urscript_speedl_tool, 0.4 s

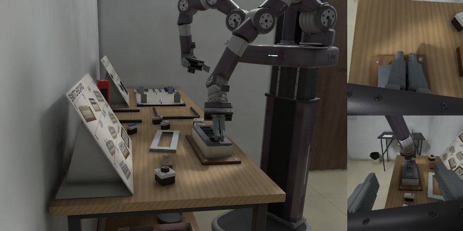R 114 136 1456, 16 7 -98, -96 -21 -17, 94. L 156 311 964, -3 65 -76, -100 2 5, 8. Base. Camera 398, 1 25 97, 100 -2 0

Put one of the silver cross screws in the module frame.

speedl(in_tool([0.000, 0.000, 0.000, 0.00, 0.00, 0.00]), a=5) # right
rq_move(0) # right
speedl(in_tool([-0.008, 0.001, 0.005, 0.00, 0.00, 0.00]), a=5) # left
rq_move(254) # left
set_base([0.000, 0.000, 0.000])
